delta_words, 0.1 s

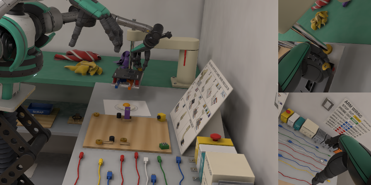R -94 257 1175, 0 100 0, 100 0 -7, 96, tips 15 -12 123, 21 106 124, 4 106 125, -13 107 122, -28 104 102. L 54 576 2197, 0 100 0, 69 0 -73, 16, tips 17 -31 124, 23 -60 124, 6 -64 125, -10 -40 63, -21 -39 58. Base. Camera 713, 2 31 95, 100 -8 0

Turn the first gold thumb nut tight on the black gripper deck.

R right 0t500500500i500500500m500500500r500500500l500500500 L left 1 up 1 cw 24 close 16t500484494i499505498m500508497r500500498l501499497 B500500500
